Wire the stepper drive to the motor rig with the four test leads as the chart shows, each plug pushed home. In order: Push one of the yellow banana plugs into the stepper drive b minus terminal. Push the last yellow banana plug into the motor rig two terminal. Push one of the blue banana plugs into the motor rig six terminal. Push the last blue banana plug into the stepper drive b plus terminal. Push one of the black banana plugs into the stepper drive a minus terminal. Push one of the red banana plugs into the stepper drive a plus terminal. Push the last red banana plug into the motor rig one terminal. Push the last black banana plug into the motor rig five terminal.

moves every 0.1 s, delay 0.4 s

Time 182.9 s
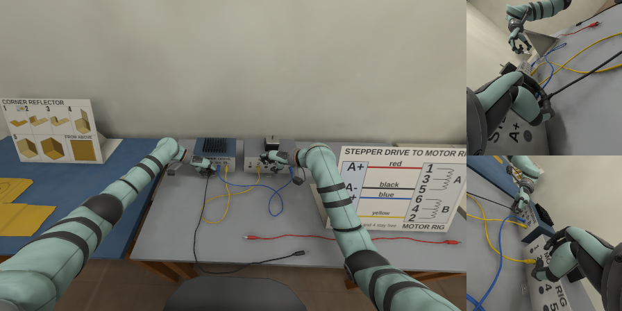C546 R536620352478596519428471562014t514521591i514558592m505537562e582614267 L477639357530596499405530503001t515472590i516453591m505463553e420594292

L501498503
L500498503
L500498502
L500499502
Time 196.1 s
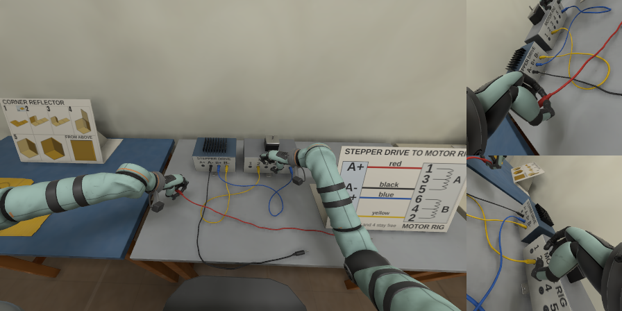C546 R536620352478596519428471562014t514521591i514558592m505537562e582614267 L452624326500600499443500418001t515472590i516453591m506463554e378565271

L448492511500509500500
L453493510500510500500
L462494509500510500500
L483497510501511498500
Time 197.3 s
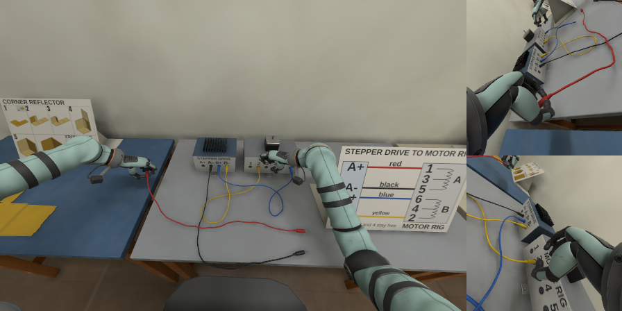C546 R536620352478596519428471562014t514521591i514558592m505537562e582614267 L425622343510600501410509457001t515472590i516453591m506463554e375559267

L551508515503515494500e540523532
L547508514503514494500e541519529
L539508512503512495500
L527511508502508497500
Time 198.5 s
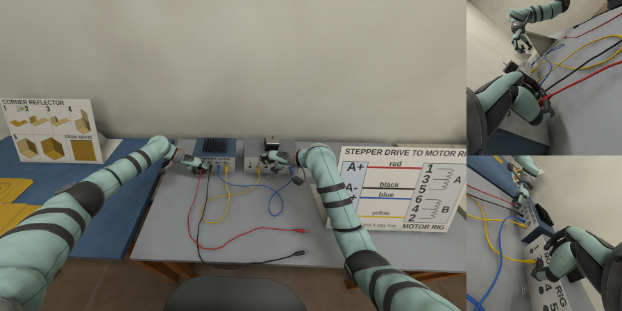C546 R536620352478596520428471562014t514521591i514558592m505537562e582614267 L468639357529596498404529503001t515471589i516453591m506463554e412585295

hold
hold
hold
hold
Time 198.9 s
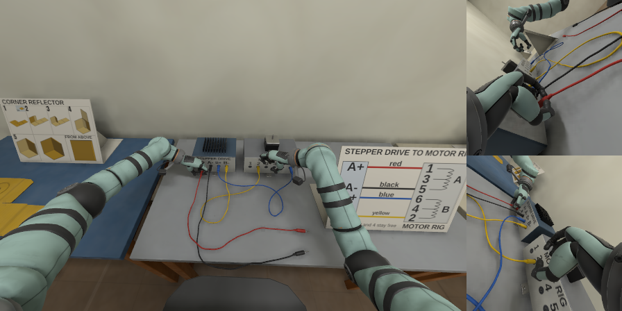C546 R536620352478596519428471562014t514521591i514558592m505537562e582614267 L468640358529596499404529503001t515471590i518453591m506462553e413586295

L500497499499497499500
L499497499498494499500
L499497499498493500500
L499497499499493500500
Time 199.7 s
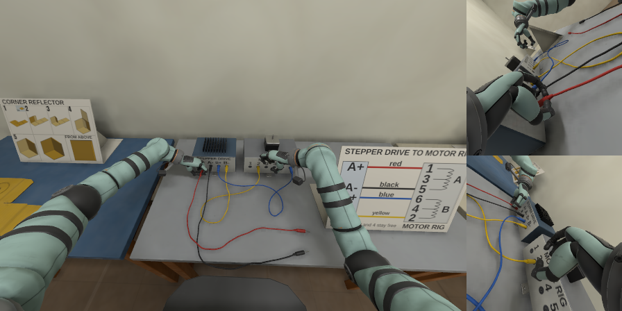C546 R536620352478596519428471562014t514521591i514558592m505537562e582614267 L468639358530596499405529494001t515472591i519453592m506462553e410586293

Lt503492496i499509494
hold
hold
Li495509494
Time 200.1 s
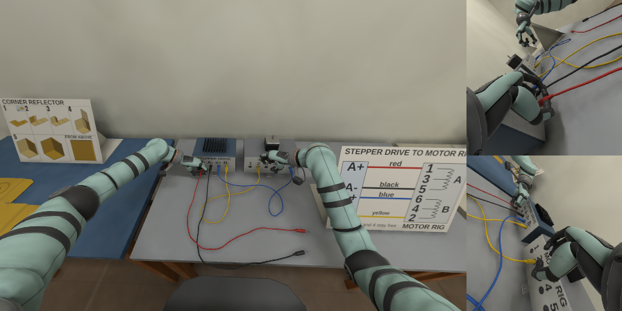C546 R536620352478596519428471562014t514521591i514558592m505537562e582614267 L468639358530596499405529492001t515472591i519453592m506462553e409586293

hold
hold
Lt503491496i500508494
hold
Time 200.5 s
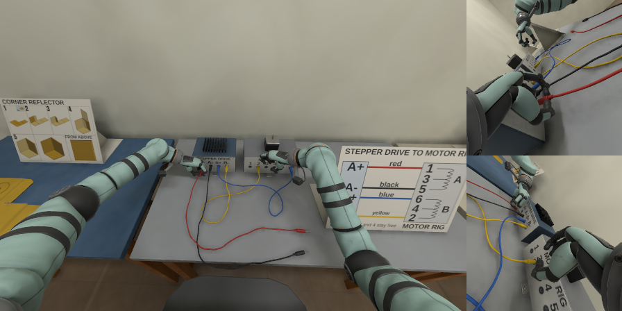C546 R536620352478596519428471562014t514521591i514558592m505537562e582614267 L468639358530595499405529492001t515472591i522454591m506462553e409586293

hold
hold
hold
L500498499500499500500
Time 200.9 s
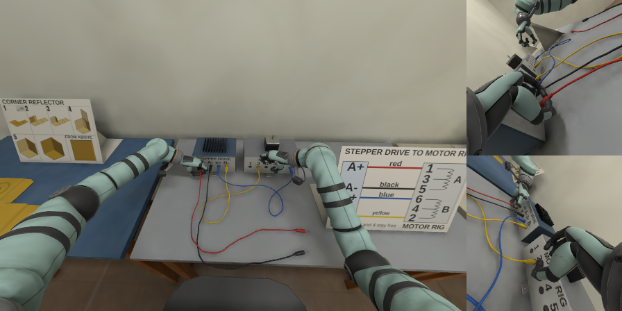C546 R536620352478596519428471562014t514521591i514558592m505537562e582614267 L468639358530595499405529492002t518472591i518453591m506462553e409586293

hold
L500499500500498500500
L501499501
L501498502500499500500
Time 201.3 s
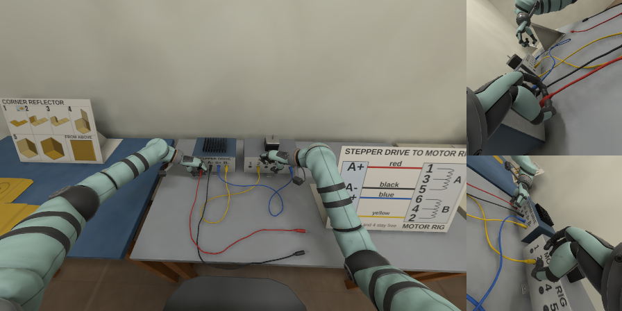C546 R536620352478596519428471562014t514521591i514558592m505537562e582614267 L468639358530595499405529491001t518472590i519453591m506462553e409586293

L500498503
L500498503
L501498502
L501498501
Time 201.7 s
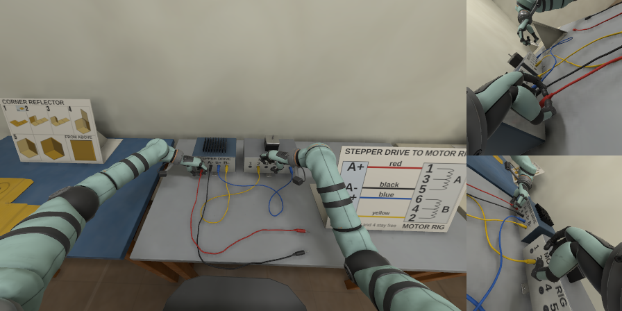C546 R536620352478596519428471562014t514521591i514558592m505537562e582614267 L468639359530595499405529489001t518472590i519453591m506462553e409586293

L501498501
L501498502
hold
hold
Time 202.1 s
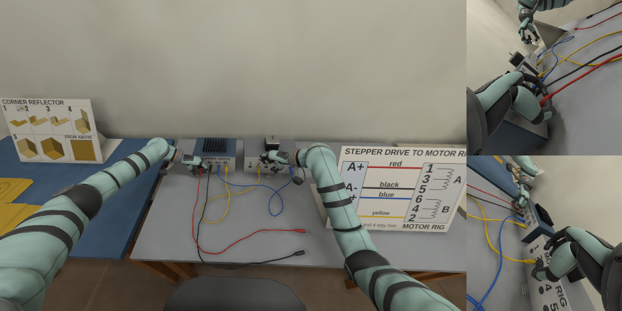C546 R536620352478596519428471562014t514521591i514558592m505537562e582614267 L468639360530595499405530489002t518472590i519453591m506462553e411586294

hold
L499499498
L499499495
L500499493
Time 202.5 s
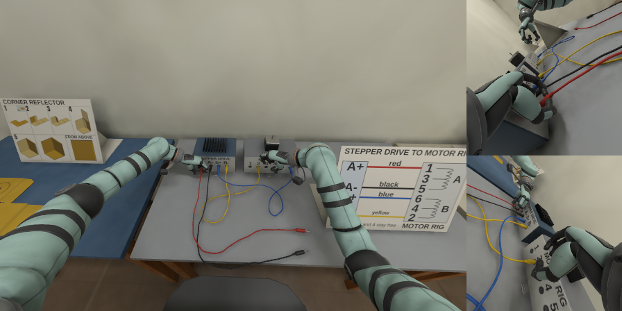C546 R536619352478596520428471562014t514521591i514558592m505537562e582614267 L468639361530595499405529489001t519472590i519453591m506462553e412586295

L500498493
hold
hold
hold
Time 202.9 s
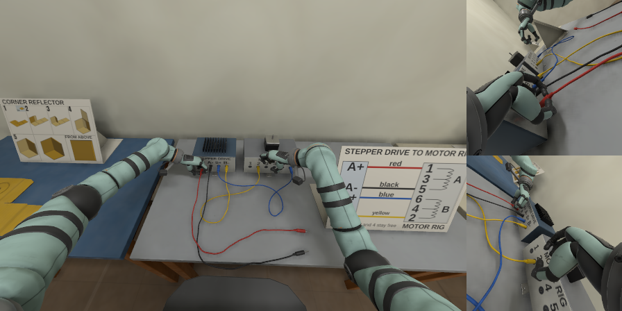C546 R536620352478596519428471562014t514521591i514558592m505537562e582614267 L468639359530596499405529489001t518472590i519453591m506462553e410586293

L501498499
hold
L501497499502500500500
L501496498504500500500
L501496498505501500500
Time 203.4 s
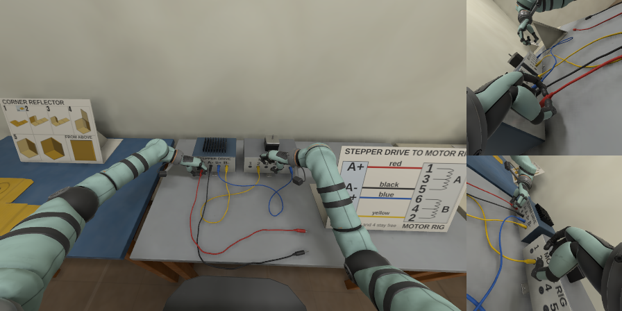C546 R536620352478596519428471562014t514521591i514558592m505537562e582614267 L468639358530595499405529489001t518472590i519453591m506462553e409586292

L501496499505501500500
hold
L501498499501500500500
hold
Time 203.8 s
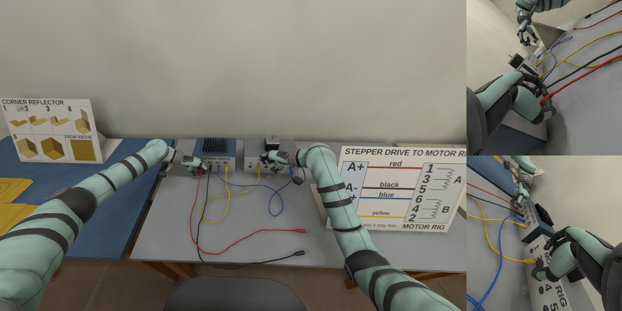C546 R536620352478596519428471562014t514521591i514558592m505537562e582614267 L468639358530595503405530490001t518472590i519453591m506462553e408586292

L500499498
hold
hold
L500498500501500500500
hold
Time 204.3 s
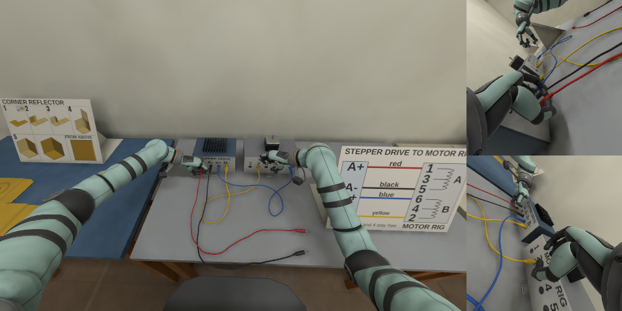C546 R536620352478596519428471562014t514521591i514558592m505537562e582614267 L468638359530595506405530492001t518472590i519453591m506462553e407587291

L500499500
L500499501501500500500
L500498502
L500498503
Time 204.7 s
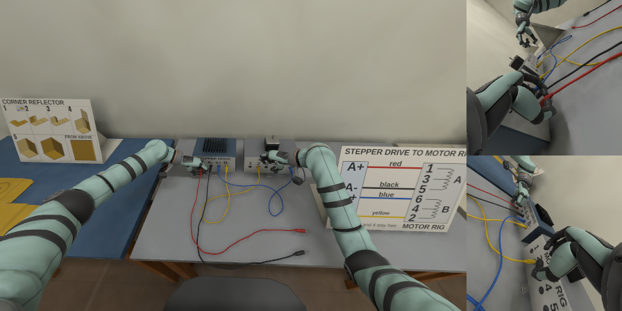C546 R536620352478596519428471562014t514521591i514558592m505537562e582614267 L468638359530595507405530492001t518472590i519453591m506462553e407587291

L501498502
L501498501
L500498501
L500498501
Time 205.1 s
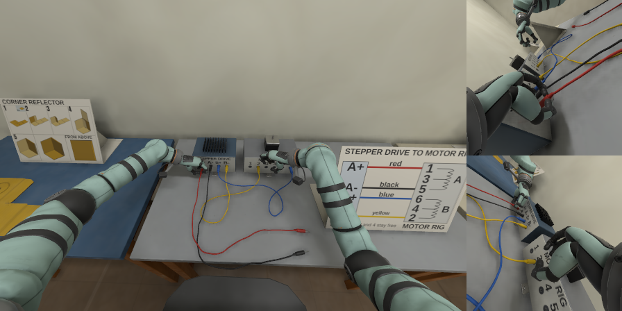C546 R536620352478596519428471562014t514521591i514558592m505537562e582614267 L468638360530595508405530492001t518472590i519453591m506462553e408587291

hold
hold
L500498500501500500500t501489495i499512492
L500499501503500500500t502482490i500517487m500501501
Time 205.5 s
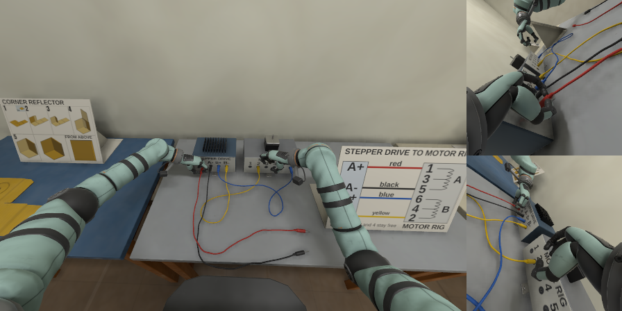C546 R536620352478596519428471562014t514521591i514558592m505537562e582614267 L468638361530595508405530492001t518472590i519453591m506462553e409587292

L501499501506500501500t502479487i502520484
L500498502508501501500t503478486
L499498504508501500500m500499499
L498499507508500500500i505521483
L498499509509500500500
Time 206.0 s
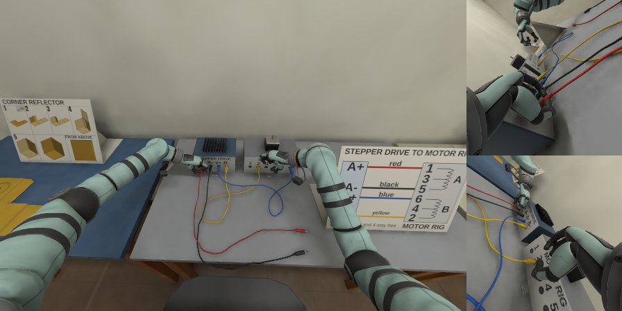C546 R536620352478596520428471562014t514521591i514558592m505537562e582614267 L468638361530595509405531493001t517471590i516453592m506462553e409587292

L499498510509500501500e502499501
L499498511507500501500e503498503
L499498512506500500500t497479486i505521483
L500498513
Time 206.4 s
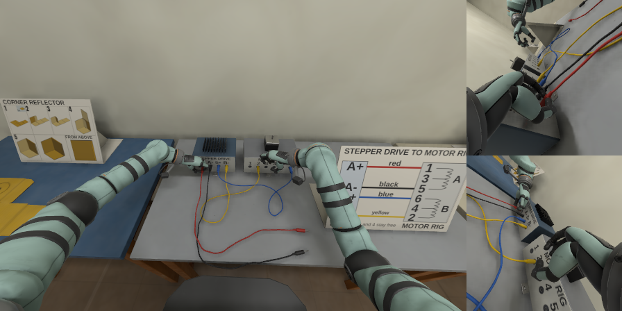C546 R536619352478596520428471562014t514521591i514558592m505537562e582614267 L468639363529594520405530498001t519471590i516452592m506462553e408588291

L500498513
L500498512
L500497510
L500497509
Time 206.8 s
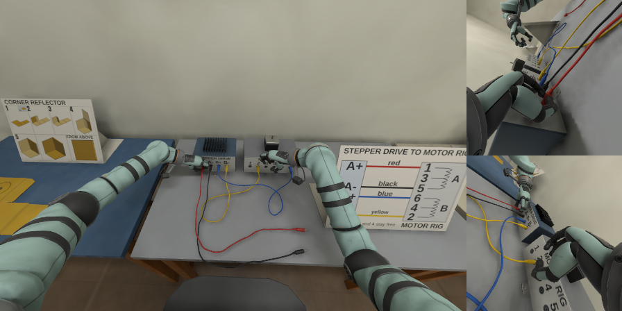C546 R536619353478596520428470562014t514521591i514558592m505537562e582614269 L468639367529591530404529503000t523470589i516452592m506462553e409589292

hold
hold
hold
L500497504
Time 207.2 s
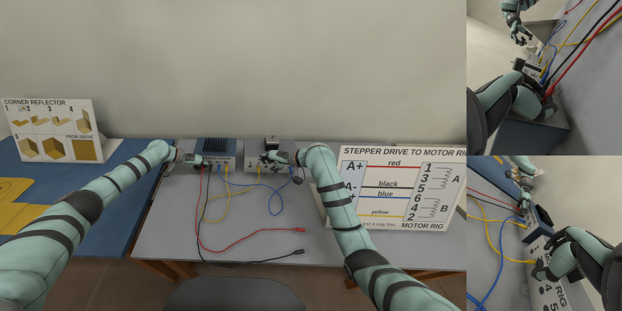C546 R536619353478596520427470562014t514521591i514558592m505537562e582614269 L469639369529591530404529504000t522470589i516452592m505462553e411589293

L500497500
L500498498
L500497496t499484490i504517487
L500497496t499494497i501507496
L501497497t501501500i500500499
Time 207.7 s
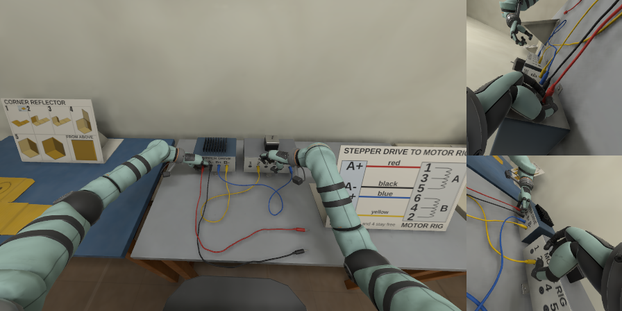C546 R536619352478596520428471562014t514521591i514558592m505537562e582614268 L468639369529591531404529504000t522470590i515452592m505462553e410589293

Lt501501500i500499500
Lt501502500i500498500
Li500498500
Lt499504499i499494499m500501501
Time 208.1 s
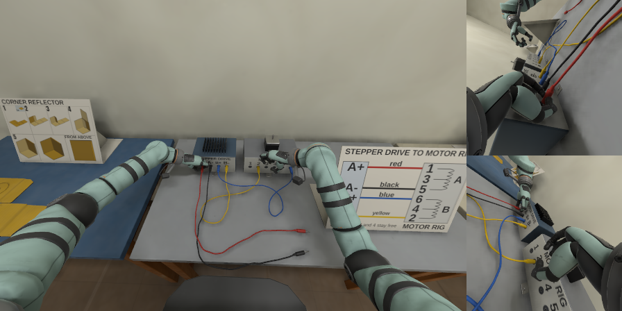C546 R536620352478596519428471562014t514521591i514558592m505537562e582614266 L468639366529591531404529503001t521470590i515452593m506462553e408589290

Lt496505500m500501505
Lt494505500i500497499m500502506
Lt495501501m500501506
Lt497499501m500500505
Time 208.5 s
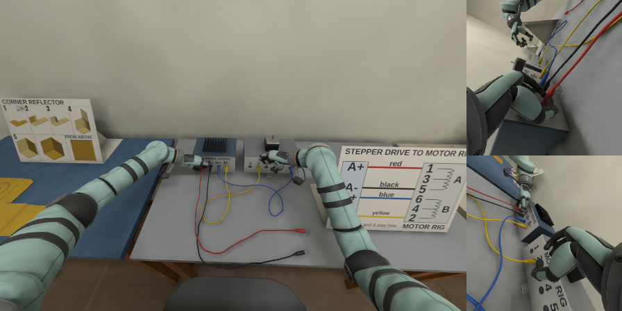C546 R536619352478596519428471562014t514521591i514558592m505537562e582614267 L468638366529591531404529503005t521473590i515450593m506462553e408589290

L500499497496501500500
L500499494492502500500t499499500
L500499493490503500500m500500501
L501498492489503500500
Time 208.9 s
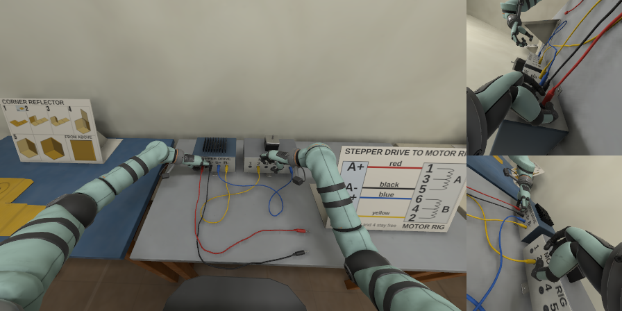C546 R536619352478596519428471562014t514521591i514558592m505537562e582614267 L468638366529591531404529503011t516478590i515445592m506464559e408589290

L501499491488504501500
L501499491488504501500
L500499493490503501500
L501498494493502500500
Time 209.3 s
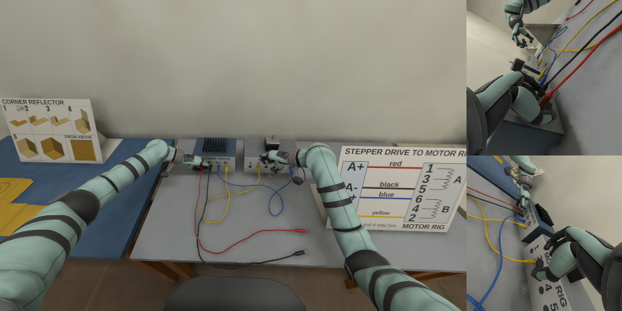C546 R536619352478596519428471562014t514521591i514558592m505537562e582614267 L468639364530593520405530502009t515476591i515445592m506463562e410588292

L501498496496501500500
hold
hold
hold
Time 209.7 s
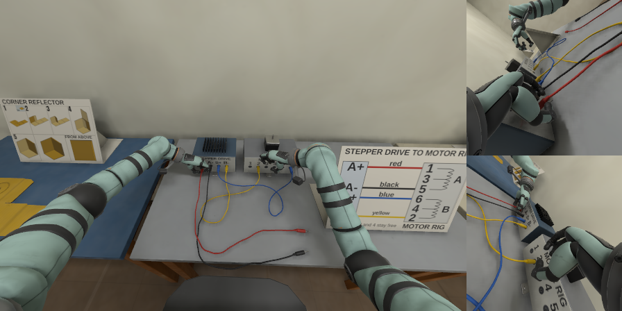C546 R536619352478596519428471562014t514521591i514558592m505537562e582614267 L468639360529596503404529502009t515476591i515445592m506464562e413586295

Lt500496500i500505500
hold
Lt500496500i500505500
Li501505500
Li501505500
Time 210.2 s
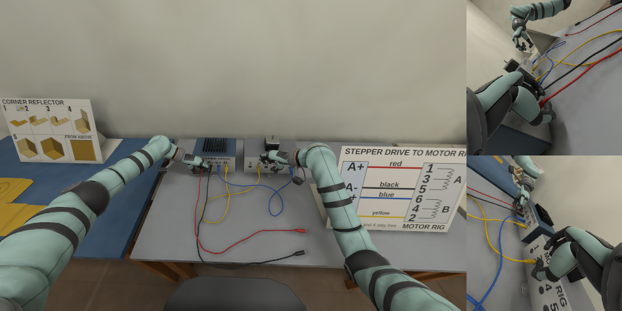C546 R536619352478596519428471562014t514521591i514558592m505537562e582614267 L468639360530596499404530502009t515476591i515445592m506464562e415585296

Lt500501500i501505500
Lt500503500i500505500
Lt501495497i501505497
Lt502485492i503511491m500500498
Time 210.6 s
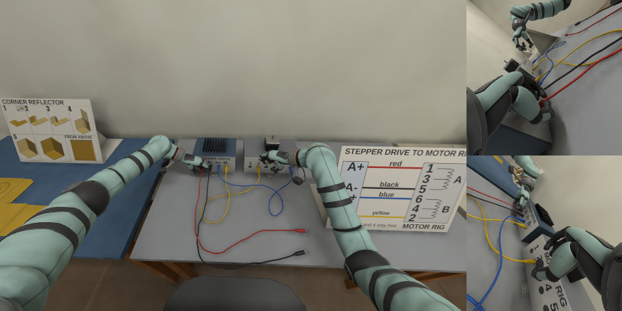C546 R536619352478596519428471562014t514521591i514558592m505537562e582614267 L468639360530596499404530502001t515472591i515452592m506464562e414585296

Lt503480488i504515487m500500497
Lt503480489i504516488
Li504516488m500500497
Lt503481488i504517487
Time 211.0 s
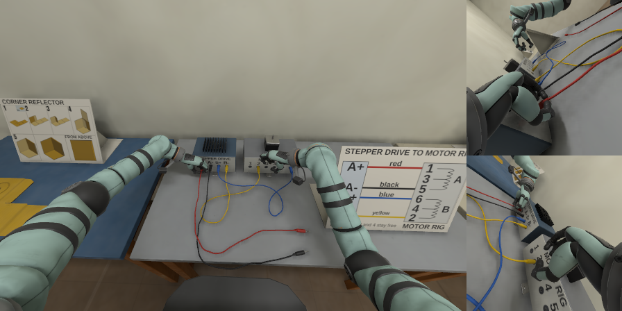C546 R536619352478596519428471562014t514521591i514558592m505537562e582614267 L468639360529596499404530502000t515472590i516457591m506464562e414585296

Lt503480487i505518485m500500497
L500498500
L501499502t503479487i505519485m500500497
L501498504t503479486i505519484
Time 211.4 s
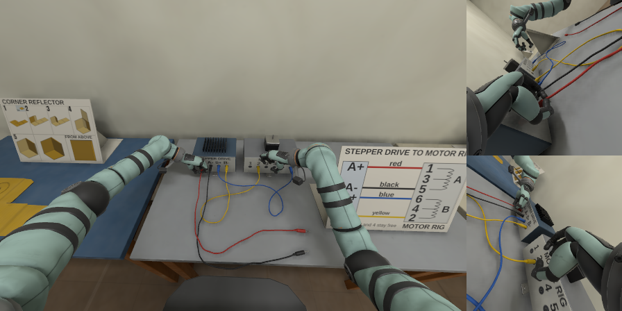C546 R536619352478596519428471562014t514521591i514558592m505537562e582614267 L468639360530596499404530502000t515469589i516457591m506463558e415585296

L501498507i505520484m500500498
L501498509
L501498510
L501498509t503478485i505520483m500499499
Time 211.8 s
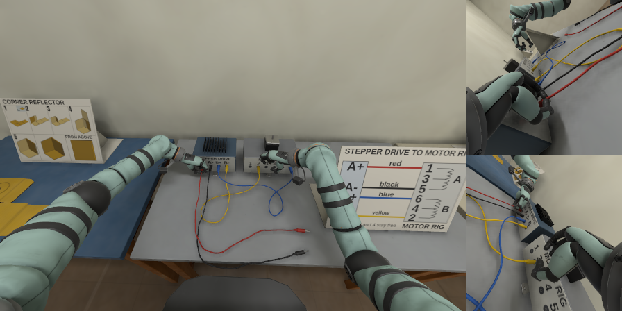C546 R536619352478596520428471562014t514521591i514558592m505537562e582614267 L468639360529596499404530502000t515469590i516457591m506463555e415585297

L501498510
hold
hold
L500499510
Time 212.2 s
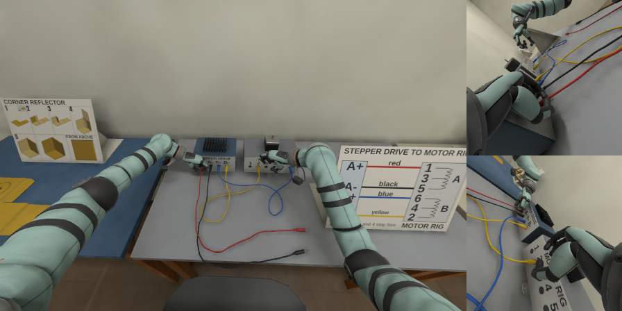C546 R536619352478596520427470562014t514521591i514558592m505537562e582614268 L469639363530596499405530503000t517469590i516457592m506463554e419585300

hold
hold
L500498504
L500498498
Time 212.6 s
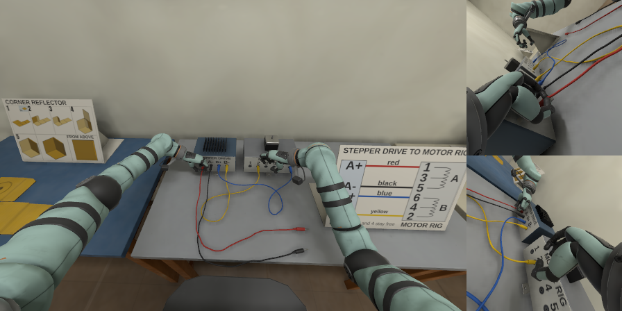C545 R536619353478595520427470562014t514521591i514558592m505537562e582614269 L469639364529596499404529503000t517469590i516457592m506462553e421584302

L500499494
L500499492i505520482
L500498492t501484490i503514488m500500502
Lt500497498i501500496m500501505
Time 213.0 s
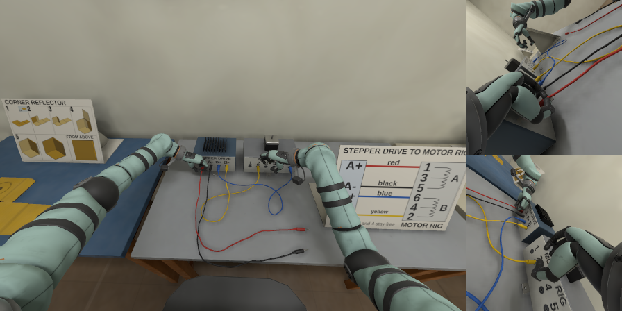C546 R536619353478596520428470562014t514521591i514558592m505537562e582614269 L468639363529596500404529502000t517469590i516457592m506462553e420585300

Lt500507502i499490500m500502507
L501498495t500508502i498489500m499501507
Lt500509502i498489501
Lt500504499i499496500
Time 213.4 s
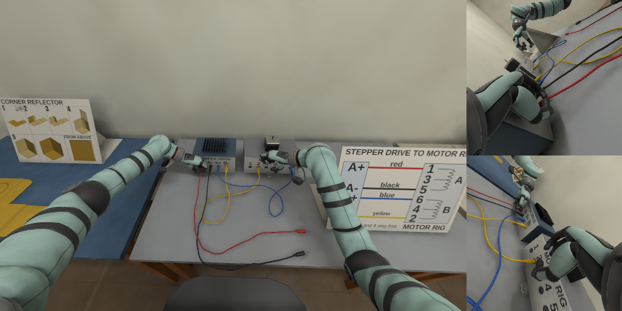C546 R536620351478596519428471562014t514521591i514558592m505537562e582614266 L468639360529596499404530502000t515468590i516457592m506463554e415585295

Lt500501499
R501499499 L500498499t500499499i500501500
R504500492499503500500 L499493496504499500500
R509502484498507499500 L498487493508497500500
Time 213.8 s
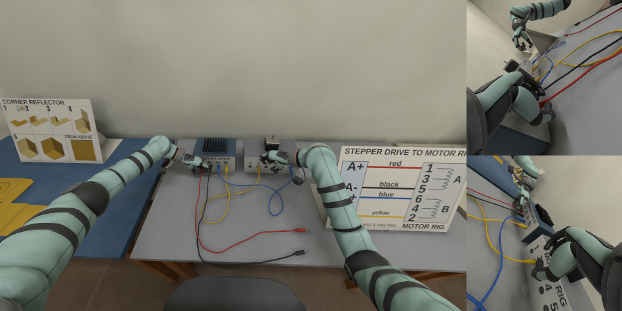C546 R536619352478596520428471562014t514521591i514558592m505537562e582614267 L468639360530596499404530502009t514476592i514445591m505464562e414586296

R513504476497511499500 L497482490511497499500
R517506471496513498500 L497479488513496499500
R519508469495514498500e503511470 L500482487510494499500
R520508468495515498500e501511468 L503487488505492499500t500501500i500499500
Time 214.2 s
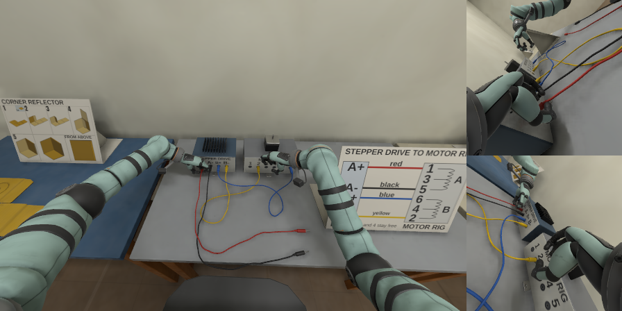C546 R536620350478596519429471564014t514521591i514558592m505537562e582615265 L468638359529596501404529502009t514476590i514445591m505464562e412586294

R521509468495516498500e501510467 L507490485500489499500e485501486
R521509468494515498500e500508467 L511491482497485498500t500503500i500498500e485498487
R520508467494515498500 L513492480495483497500
R520508467495516498500 L513491478495483497500i500498500
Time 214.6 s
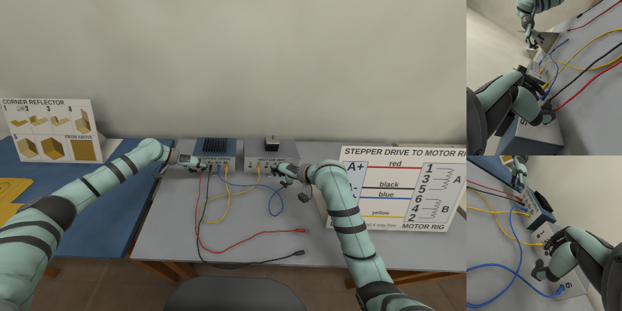C546 R544623339484597517442477578014t514521591i514558592m505537562e585620253 L467631356529594520404530500009t514476590i514445591m505464562e400586286

R520509467495516498500 L513491478495483498500
R520509467494515498500 L513491478495483498500
R521509467494515498500 L513492478495483497500
R520509469494515497500 L513491479495482497500
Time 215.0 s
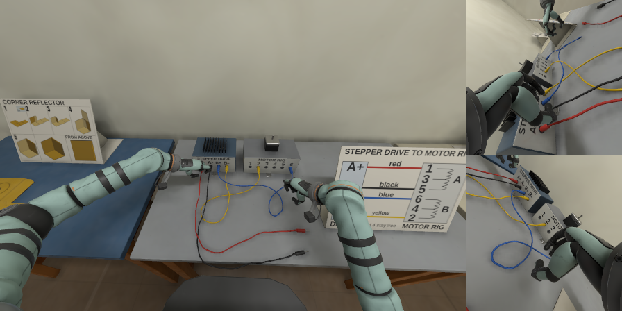C546 R554628323491599512464485592014t514521591i514558592m505537562e585624238 L472627348526594523408531475012t514478590i514443592m505464562e392584280

R515513476495515497500 L512491480495482498500
R510518483495513498500 L511492482495483498500
R506518491496510499500 L509494486497487499500
R502514498498507499500 L506495491498492499500
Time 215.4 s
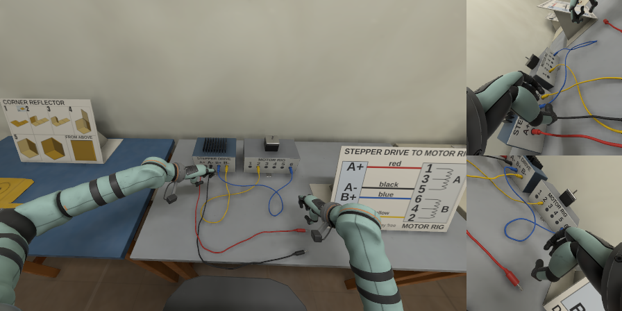C546 R563632309496600506486493599014t514521591i514558592m505537562e583625223 L478624338523595522419531450013t514479590i514442592m505464562e388582277

R500507500499503499500 L503496495499496499500
hold
hold
R500498499500500500500
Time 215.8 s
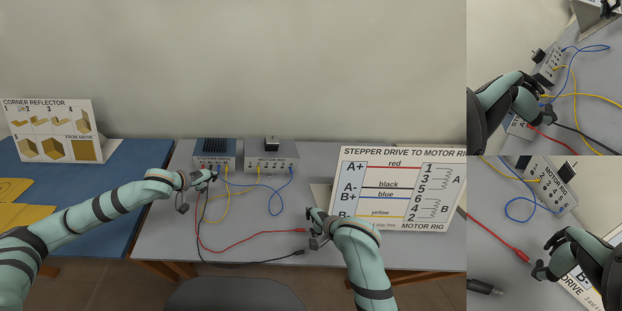C546 R567639303499600501504500600014t514521591i514558592m505537562e579625214 L482621332521595521433530432013t514479590i514442592m505464562e392592273

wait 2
R500499499
hold
R496501498
R488506497500499500500e501499497
R484511497500498500500e502499495
R486513497
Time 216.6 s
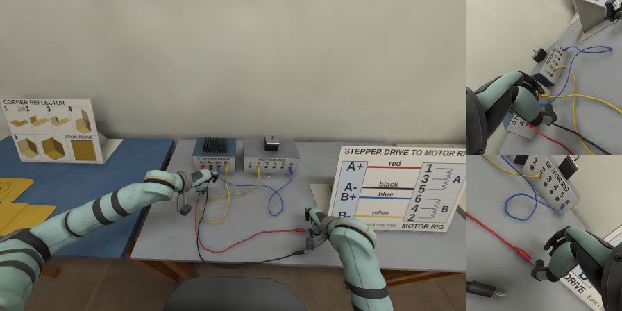C546 R567641303500600500506500600014t514521591i514558592m505537562e578625213 L482621331521595521435530430013t514479590i514442592m505464562e392594272

R491513498501499500500
R497511498
R500508498
R501503499
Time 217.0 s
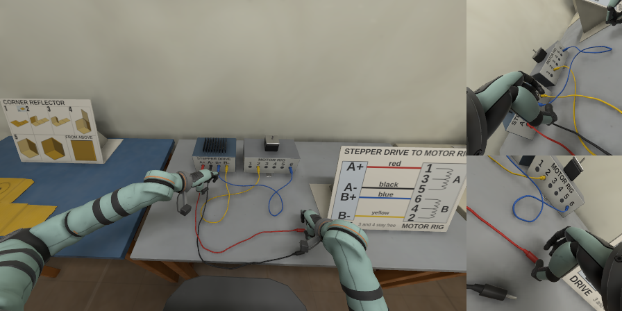C546 R563644303500600500504500600014t514521591i514558592m505537562e578625212 L482621331521595521435530430013t514479590i514442592m505464562e392594272

R500500499
hold
hold
Rt500505500i500495500
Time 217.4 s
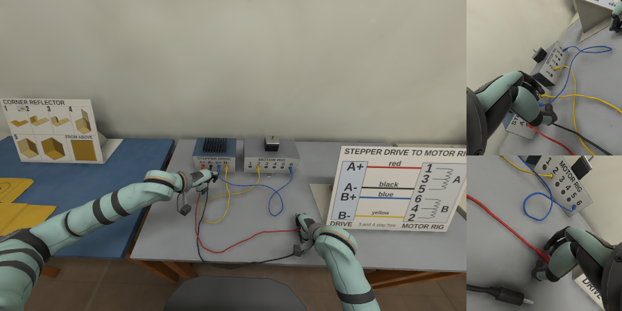C546 R560649302500600500504500600014t514521591i514558592m505537562e578625210 L482621331521595521435530430013t514479590i514442592m505464562e393594272

hold
Ri500495500
Ri501495500
Ri500495500
Rt500502500i500495500
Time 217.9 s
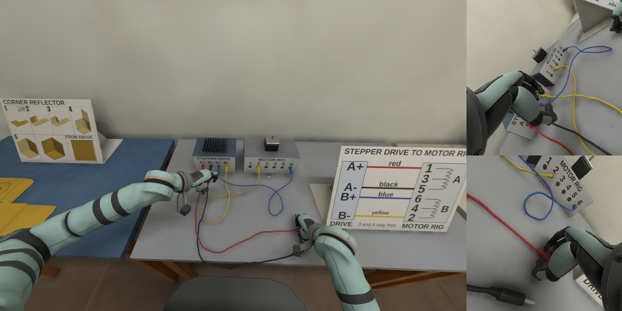C546 R560650302500600500503500600010t514523591i514555591m505537562e578624210 L482621331521595521435530430013t514479590i514442592m505464562e392594272

Rt500503500i500495500
Rt500499500i500499500
Rt501502498i501497498m500500499
Rt501506496i501494496m500500497
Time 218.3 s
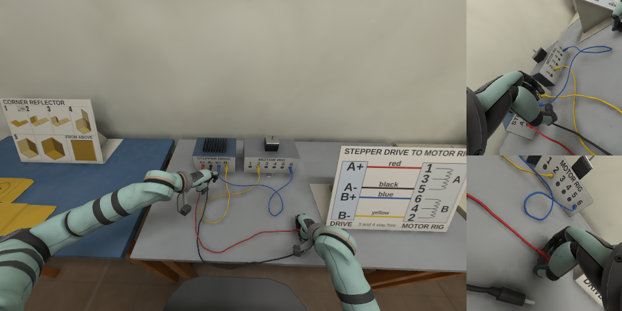C546 R560650302500600500503500600004t514526591i515550591m505537562e578624210 L482621331521595521435530430013t514479590i514442592m505464562e392594272

Rt501509496i501493496
Rm500500497
R500497499t501509497i501492497m500500497
R500488499
